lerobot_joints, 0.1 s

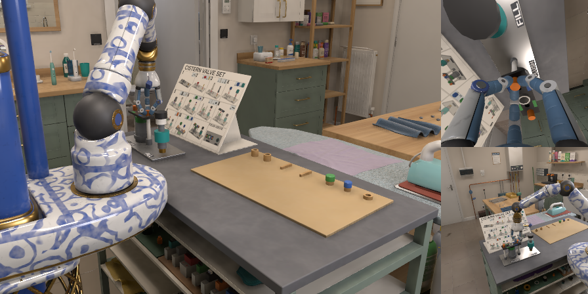R joints -36 38 25 81 -15 63 -66, 383 430 139, -1 4 -100, -62 78 4, 10, tips 0 -11 145, 11 7 145, -13 8 146. Torso joints 584. Base. Camera -250 -947 503, 54 78 -32, 82 -57 0
{"j1.pos": -36.2, "j2.pos": 38.1, "j3.pos": 24.6, "j4.pos": 81.2, "j5.pos": -14.6, "j6.pos": 62.6, "j7.pos": -65.7, "grip.pos": 7, "thumb_x.pos": 0.0, "thumb_y.pos": -11.1, "thumb_z.pos": 145.2, "index_x.pos": 10.9, "index_y.pos": 7.4, "index_z.pos": 145.3, "middle_x.pos": -13.1, "middle_y.pos": 7.5, "middle_z.pos": 145.8, "t1.pos": 584.5, "forward.pos": 0.0, "left.pos": 0.0, "turn_left.pos": 0.0}

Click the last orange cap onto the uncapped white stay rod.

{"j1.pos": -36.3, "j2.pos": 38.5, "j3.pos": 24.4, "j4.pos": 81.4, "j5.pos": -14.8, "j6.pos": 62.0, "j7.pos": -65.6, "grip.pos": 7, "thumb_x.pos": -1.0, "thumb_y.pos": 6.9, "thumb_z.pos": 134.3, "index_x.pos": -14.9, "index_y.pos": -4.9, "index_z.pos": 126.4, "middle_x.pos": 15.7, "middle_y.pos": -6.8, "middle_z.pos": 123.8, "t1.pos": 584.5, "forward.pos": 0.0, "left.pos": 0.1, "turn_left.pos": 0.0}
